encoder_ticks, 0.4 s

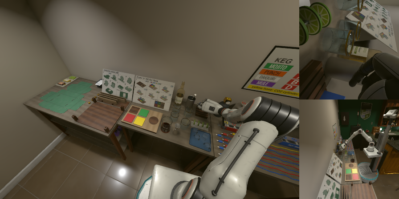R joints 30 43 97 76 63 139, 772 -186 116, 83 -13 -54, 16 99 0, 65, tips 21 8 176, 21 125 178, 9 62 105, -14 58 94, -30 56 84. Torso joints 566. Base. Camera 22 175 817, 70 17 -69, 24 -97 0
2392,2540,3149,2909,2760,3635,65,21,8,176,21,125,178,9,62,105,-14,58,94,-30,56,84,566,0,0,2048

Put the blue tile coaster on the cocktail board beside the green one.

2375,2646,3027,2915,2745,3657,65,21,8,176,21,125,178,9,62,105,-14,58,94,-30,56,85,566,0,0,2048
